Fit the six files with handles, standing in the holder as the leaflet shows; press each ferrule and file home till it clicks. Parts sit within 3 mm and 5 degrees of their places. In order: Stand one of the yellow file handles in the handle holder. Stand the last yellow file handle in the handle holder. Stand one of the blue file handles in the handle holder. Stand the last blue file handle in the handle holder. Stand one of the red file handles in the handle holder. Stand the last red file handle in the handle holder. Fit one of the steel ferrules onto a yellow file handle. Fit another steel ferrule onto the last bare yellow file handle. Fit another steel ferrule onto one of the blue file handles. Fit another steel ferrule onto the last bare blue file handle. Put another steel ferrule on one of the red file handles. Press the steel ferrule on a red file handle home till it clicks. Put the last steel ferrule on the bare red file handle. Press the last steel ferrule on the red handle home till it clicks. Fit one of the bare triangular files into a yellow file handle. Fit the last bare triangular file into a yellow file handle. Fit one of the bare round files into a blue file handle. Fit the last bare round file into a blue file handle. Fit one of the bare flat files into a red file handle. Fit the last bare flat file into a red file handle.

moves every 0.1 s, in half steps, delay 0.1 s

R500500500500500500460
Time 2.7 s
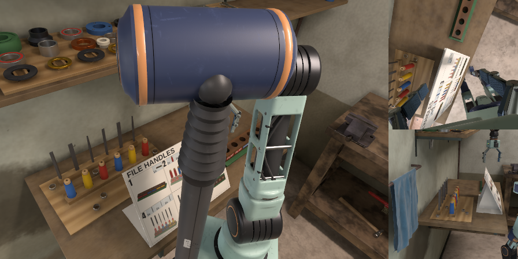C541 R529656436500600501597501477138e544555355

R504498511500500500460
R508496528502500500460
R516494552506500499460
R523492574513500497460
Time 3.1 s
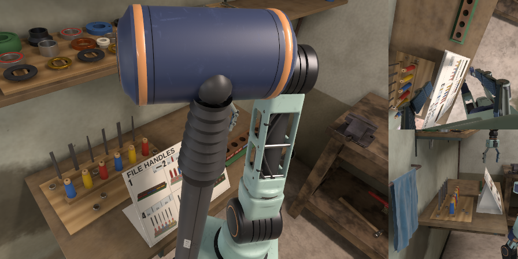C541 R530656440499600502597501477114e544555357

R529494588520500494460
R532502589526502493460
R536518583532502492471
R536536573535500491500
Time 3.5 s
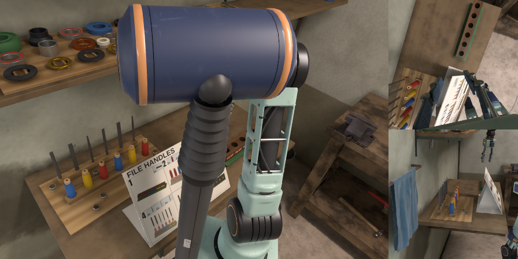C541 R537656459504598517597500476056e544557364

R535560556533500491500
R535578540530502492500
R531584527526500495500
R527582518519500496500
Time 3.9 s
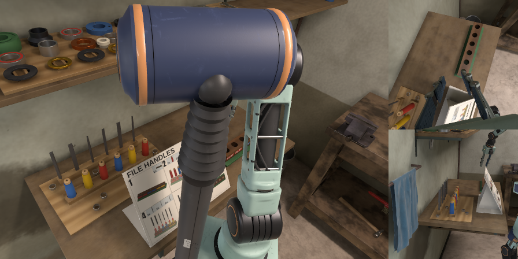C541 R545670471510592539597500476048e543559368

R523568515
R519550514504500499500
R514528511
hold
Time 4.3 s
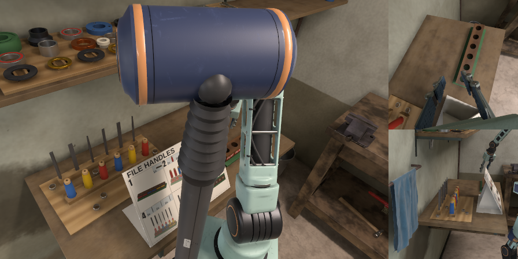C541 R549683475511589545597500476048e541562376

hold
R498500500
hold
B500500501
B501499506
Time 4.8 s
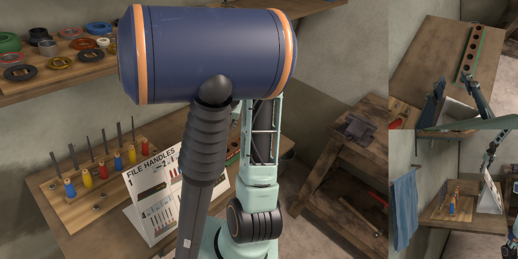C541 R550684475511589545597500476048e541563378

B504497516
B507494526
B509492537
B511491546
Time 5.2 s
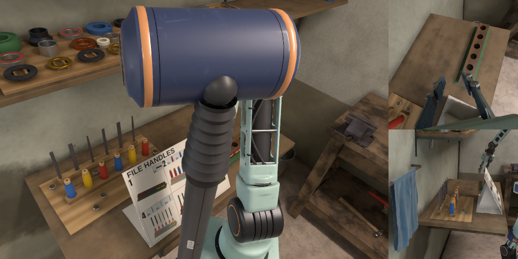C541 R545684476509589545598500480048e541563379

B513490554
B515488562
B517486569
B518486573
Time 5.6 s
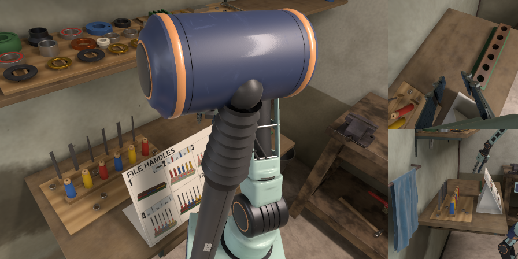C541 R526684479502589546600500496048e538563382

B518486574
B519485578
B520485578
B519485577
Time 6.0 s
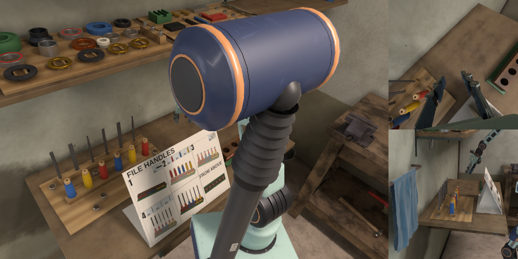C541 R500684477491589545598500519048e534563385

B518486575
B518486572
B516488564
B514489557
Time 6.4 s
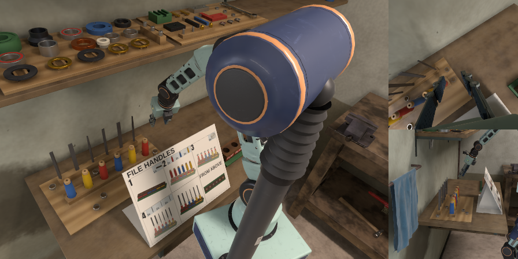C541 R475684469481589542591500542048e529563388

B512490550
B510492542
B508494532
B505496522
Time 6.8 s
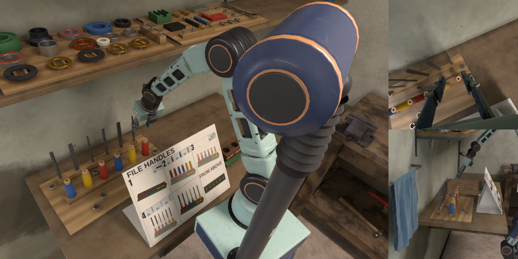C541 R459684461475589539583500555048e525563389

B502497511
hold
hold
hold
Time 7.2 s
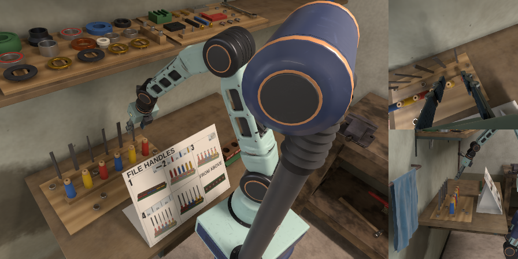C541 R455684458473589537581500559048e524563389

hold
E492501
E469503
E436507
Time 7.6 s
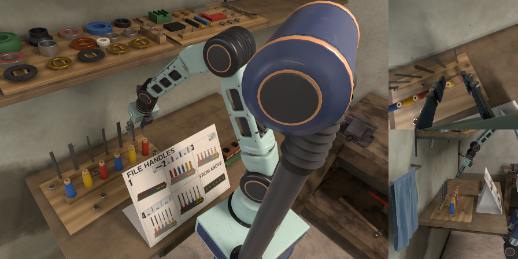C541 R455684458473589537581500559048e525563389

E404510
E384512
E381513
E395512
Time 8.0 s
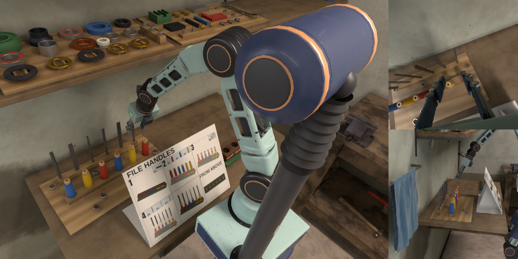C541 R455684458473589537581500559048e525563389

E424508
hold
hold
hold
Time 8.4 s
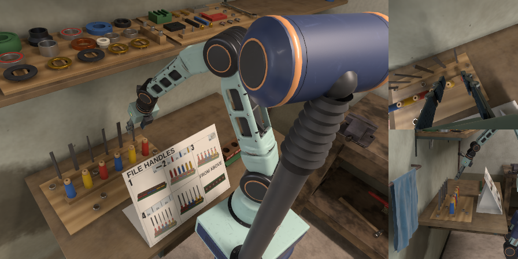C541 R455684458473589537581500559048e525563389

hold
hold
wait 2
R507508485498500499500
R516516470495498496500
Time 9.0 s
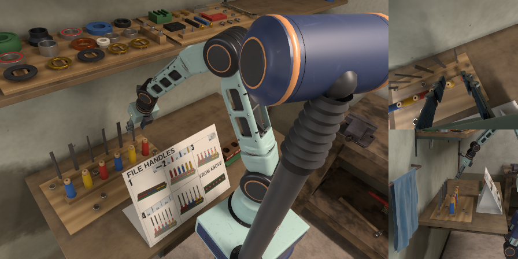C541 R455684458473589537581500559048e525563389

R521526454490494491500
R524534447484490486500
R521546448480488483500
R514552456478488482500
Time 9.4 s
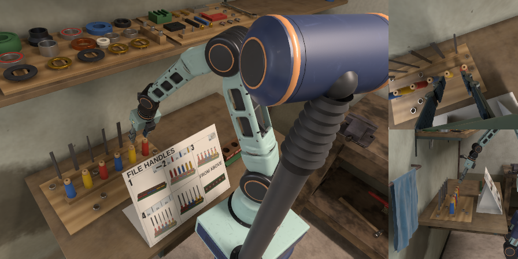C541 R460689449477593530578499562048e526563390

R501564471478488484500
R491570489483490488500
R484560505490494492500
R481542513
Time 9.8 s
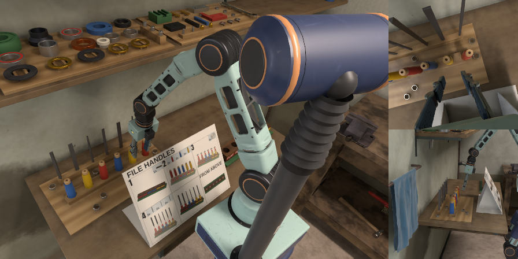C541 R461703443487598514573500569048e519569399

R487520513
R493508508
hold
R500500500500500500500
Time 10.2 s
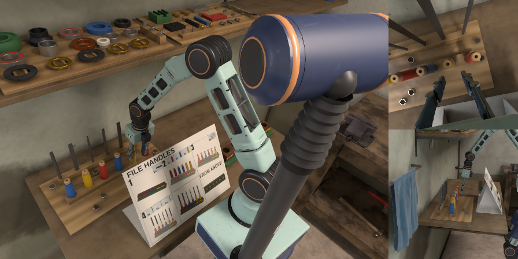C541 R457709445488598512572500569048e515574404

hold
hold
R491510510
R479520518
R475526523
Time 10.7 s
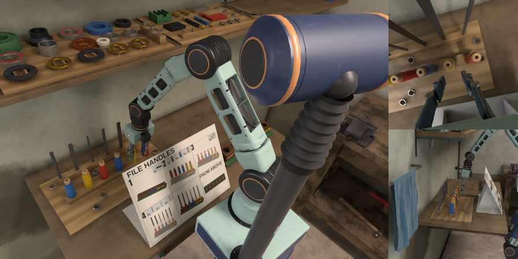C541 R457709446488598513572500569048e514575404

R475526523
R478522522
R481518519502500501460
R491510510502500501460
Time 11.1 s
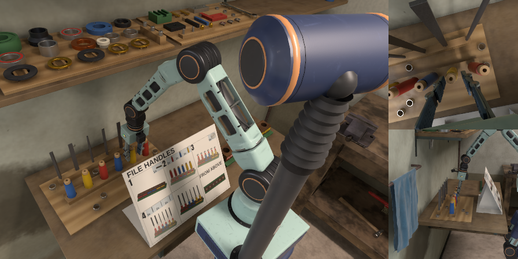C541 R451715451488599512572500569048e509581409

R497504503500500500460
hold
hold
R500500500500500500460
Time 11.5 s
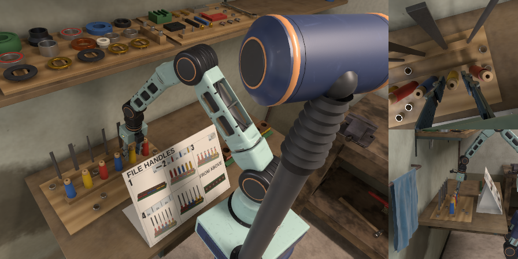C541 R450716452488599512572500569047e508583410

R500500500500500500462
hold
hold
R500478500
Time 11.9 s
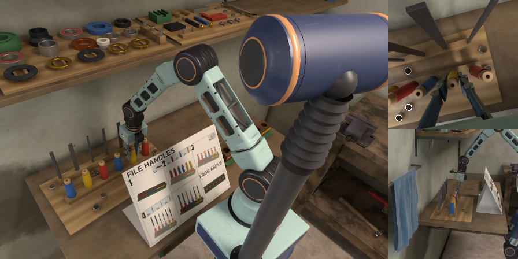C541 R450716452488599512572500569029e508583410

R503452499
R516432497
R533426496
R560434497
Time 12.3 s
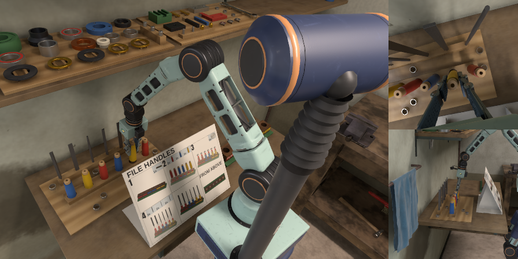C541 R451707452488598513572500569028e512577407

R584446500
R597462511
R600474523
R601484531
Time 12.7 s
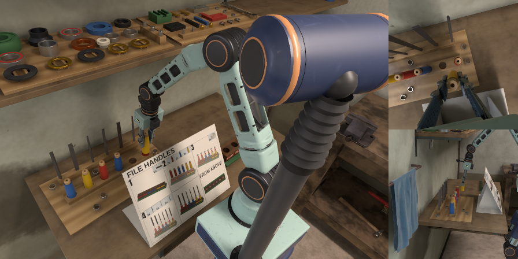C541 R468695452488598513572500569028e527567402

R600488535
R600492541
R599494545500502500500
R596498547
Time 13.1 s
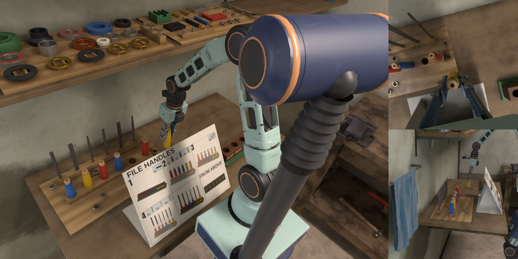C541 R490692460488598513572500569028e539562402

R594498548
R593498550
R597498551
R593500550
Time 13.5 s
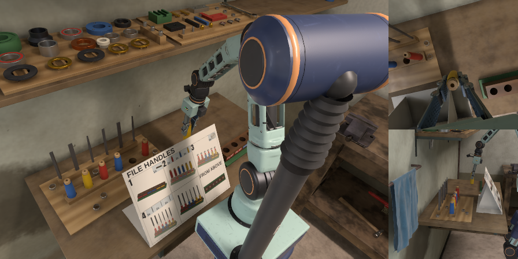C541 R512691472488598513572500569028e549562405

R592500552
R591498551
R592498552
R593498550
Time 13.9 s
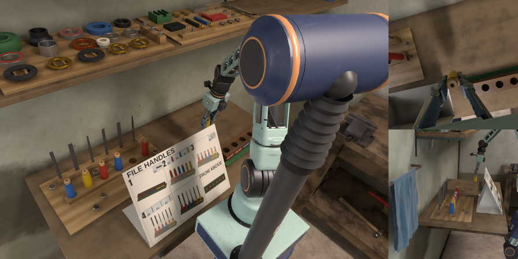C541 R533691483488598513572500569028e557564410

R594498552
R594498552
R593496550500502500500
R595494550
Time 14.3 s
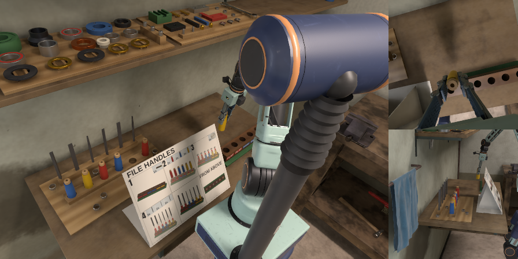C541 R554691495488598513572500569028e565567417

R596494548
R596494548
R594494548
R596496548
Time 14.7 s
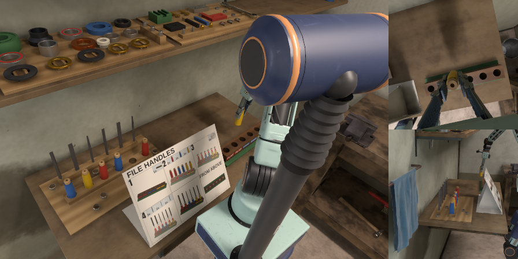C541 R575689506488598512573501569028e574573423

R596498548
R596502548
R594508546
R589524542
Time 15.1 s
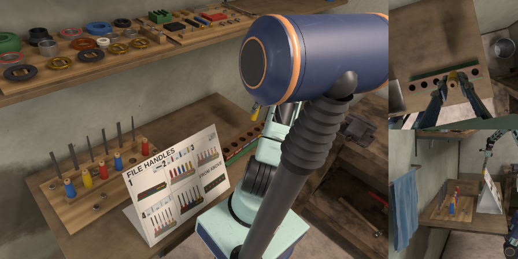C541 R596689516488598512573501569028e584583431

R580538537
R553548526
R527548513
R507532504
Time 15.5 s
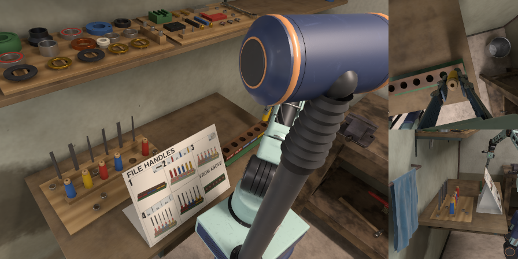C541 R613697524487598512573501569028e593597438

R502514501
R500504500
hold
hold
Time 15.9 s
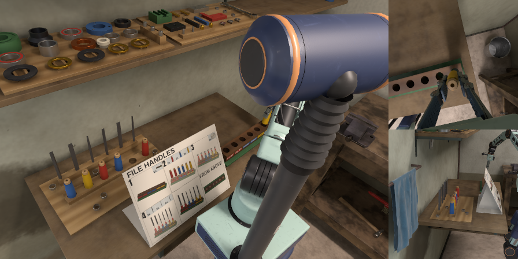C541 R614701525488598513573500569028e594599439

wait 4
R501504504
R501508509
R502512507
R499514502
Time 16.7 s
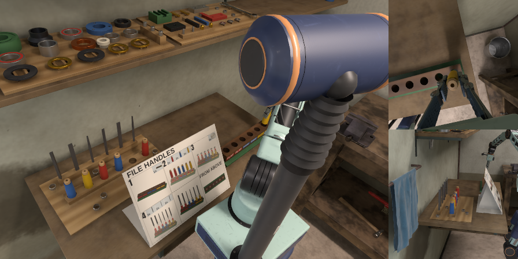C541 R614702526488598513573500568028e594600440

R499516502
R499520502
R500530500
R500542500
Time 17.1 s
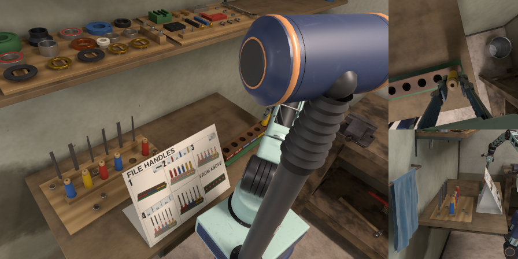C541 R614706526488598513573500568028e594603441

R500542500
R500532500
R500518500
R500510500
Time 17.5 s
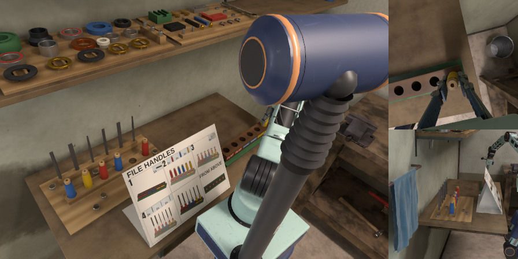C541 R614714526488598513573500568028e595607443

hold
hold
R500502500500500500513
hold
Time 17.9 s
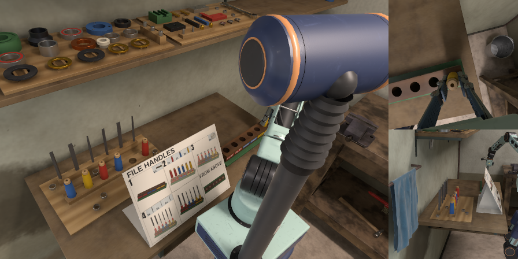C541 R614715526488598513573500568028e595607443

hold
hold
R492494506
R479484518
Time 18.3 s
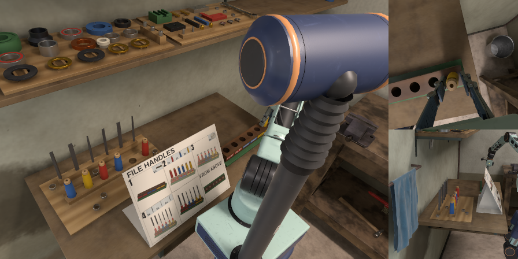C541 R614715526488598513573500568041e595607443

R459472522
R434466514
R415466495
R408472474
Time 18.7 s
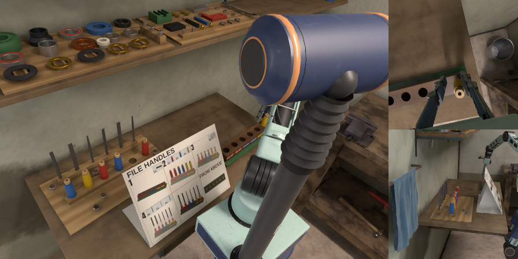C541 R605710530488598513573500568042e590604444

R408476461
R406478452499500502500
R408480448
R413482446
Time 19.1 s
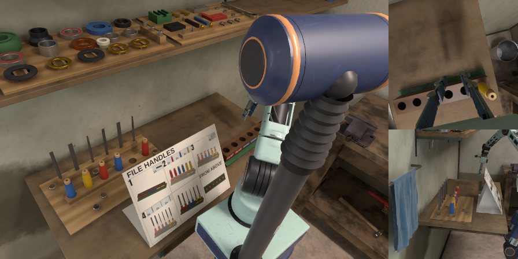C541 R584705522488598514573499568042e580590438

R411484443
R411484443499498502500
R413486444
R412486441499500502500
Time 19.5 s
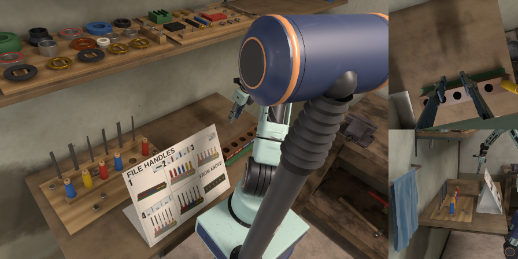C541 R565701510488598514573499568042e570579430

R416486443
R414486440499500502500
R413488440
R414490442501498503500
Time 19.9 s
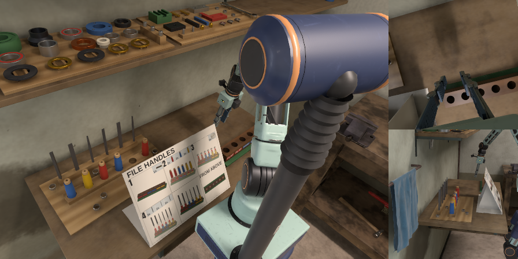C541 R545698496487598515573500568042e562570421

R413490440501498503507
R416488441
R414488440
R414490440499500502500
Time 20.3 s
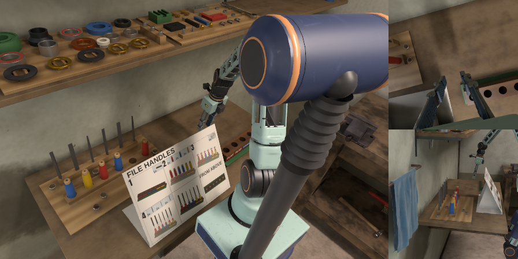C541 R526695483486598516573500569047e554565412

R415492438
R417492439501500503500
R415490438
R416492436
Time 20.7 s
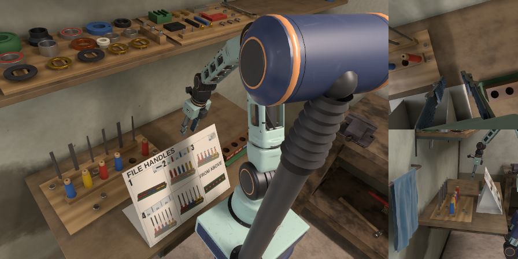C541 R507693470485597516573500569049e546561404

R415492438
R415494438502498501500
R416494441
R417494439501500503500
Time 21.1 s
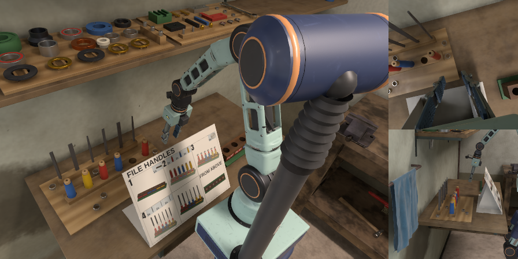C541 R488691455485597517572499569049e539560396

R415496438
R414498436
R416500436499498502500
R416500436
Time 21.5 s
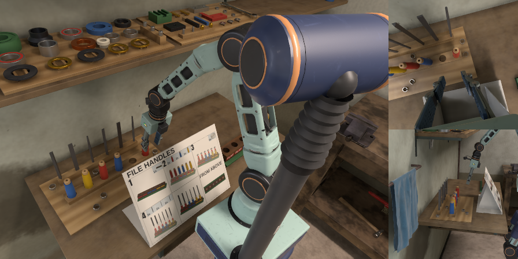C541 R470690441484597518573499569049e531561391

R418502437501500503500
R416506436
R418510437
R418514437
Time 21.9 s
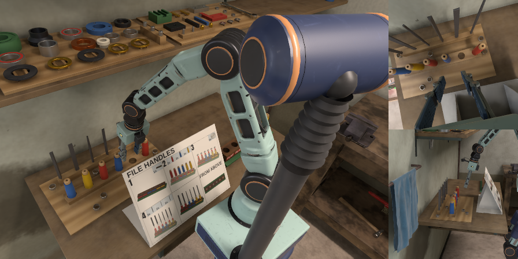C541 R451691427483597519572500569049e521564386

R418522437
R421530438
R423542447501500503500
R429556460
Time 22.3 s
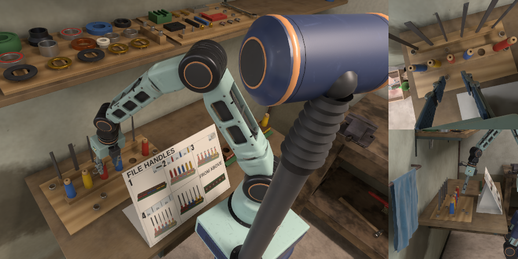C541 R433696413483597518572500569049e509570381

R440560478
R457550503
R475532513
R488516511
